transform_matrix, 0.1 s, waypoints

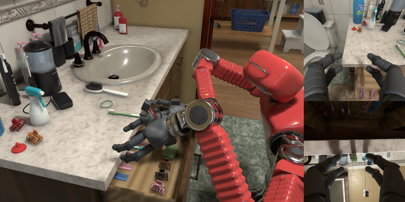R 654 148 853, 98 9 -15, -9 100 0, 61, tips 18 -40 147, 18 36 147, -18 36 147, -18 -35 147. L 629 420 937, 85 0 -53, 0 -100 0, 62, tips 18 39 147, 18 -39 147, -18 -39 147, -18 39 147. Camera 413 917 1392, 23 -82 -52, -96 -27 -1
right matrix: -0.153 -0.091 0.984 0.654 -0.013 0.996 0.090 0.148 -0.988 0.001 -0.154 0.853; gripper: 0.061; thumb: 0.018 -0.040 0.147; index: 0.018 0.036 0.147; middle: -0.018 0.036 0.147; ring: -0.018 -0.035 0.147
left matrix: 0.534 -0.001 0.846 0.629 -0.001 -1.000 0.000 0.420 0.846 -0.001 -0.534 0.937; gripper: 0.062; thumb: 0.018 0.039 0.147; index: 0.018 -0.039 0.147; middle: -0.018 -0.039 0.147; ring: -0.018 0.039 0.147

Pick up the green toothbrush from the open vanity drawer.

right gripper: 0.055; thumb: 0.018 -0.037 0.147; index: 0.018 0.033 0.147; middle: -0.018 0.033 0.147; ring: -0.018 -0.031 0.147
left matrix: 0.531 -0.002 0.847 0.629 -0.002 -1.000 -0.001 0.420 0.847 -0.001 -0.531 0.936
